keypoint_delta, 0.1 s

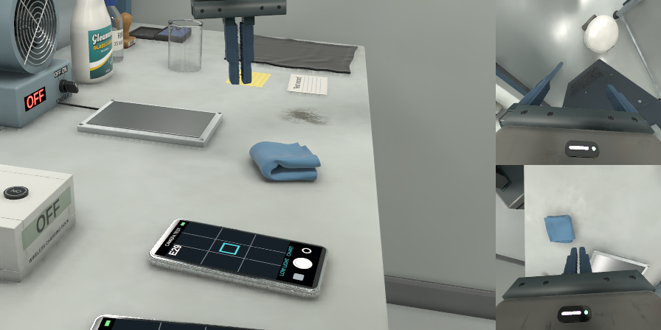R 3 192 712, 10 99 -4, -98 9 -17, 4. L 250 218 -270, 0 100 0, 58 0 -82, 110. Camera 314, 3 41 91, 100 -7 0

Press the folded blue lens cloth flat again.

R499500499540497508461504494 L500500500500500500500500500
